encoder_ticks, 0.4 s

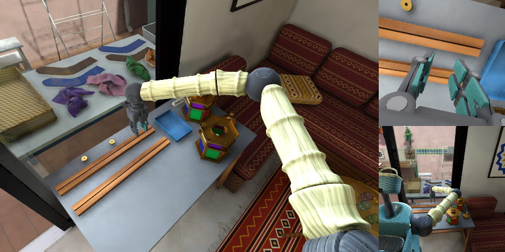R joints 94 37 68 84 -85 -71 44, 845 -210 136, -1 -1 -100, 4 -100 1, 38. Torso joints 765. Base. Camera 278 83 948, 42 -48 -77, -63 -76 13
3114,2470,2817,3009,1083,1242,2545,38,765,0,0,2048

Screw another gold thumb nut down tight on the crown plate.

3072,2355,2825,2874,1100,1258,2461,38,764,0,0,2048
